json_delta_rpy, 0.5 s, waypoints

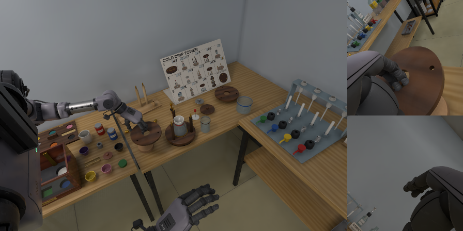R 399 -185 339, 87 -8 -49, 50 20 84, 96, tips 15 -12 123, 26 105 124, 5 106 125, -16 106 122, -40 102 103. L 371 384 142, 0 0 -100, -73 68 0, 56, tips 14 -11 125, 24 -81 125, 5 -82 125, -12 -42 57, -28 -39 52. Base. Camera 267 -386 925, 28 67 -69, 88 -47 -10

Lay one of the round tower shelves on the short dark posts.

{"right": {"position": {"x": 0.2, "y": 0.3, "z": 0.0}, "rotation": {"roll": 0.1, "pitch": 0.1, "yaw": -0.1}}, "left": {"position": {"x": 13.6, "y": -17.9, "z": 67.8}, "rotation": {"roll": -0.2, "pitch": 0.2, "yaw": 0.1}, "grip": 0.43, "thumb": {"thumb_x": 4.4, "thumb_y": -41.1, "thumb_z": -11.1}, "index": {"index_x": -1.9, "index_y": 21.2, "index_z": -3.8}, "middle": {"middle_x": 0.0, "middle_y": 22.6, "middle_z": -6.1}, "ring": {"ring_x": 0.0, "ring_y": -0.9, "ring_z": -0.9}, "little": {"little_x": 0.0, "little_y": -0.9, "little_z": -0.9}}, "base": {"forward": 0.6, "left": -0.1, "turn_left": 0.0}}
